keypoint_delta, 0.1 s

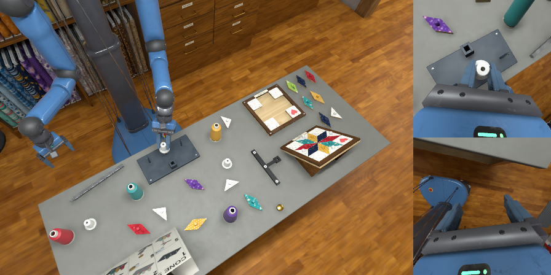R -625 1023 451, 1 100 -7, -60 -5 -80, 94. L -181 1026 505, -8 81 -58, -99 0 14, 30. Base. Camera 2005, 1 88 47, 100 -1 0

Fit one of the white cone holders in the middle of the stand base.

R500500500 L500518500508501499492501501 B500500500
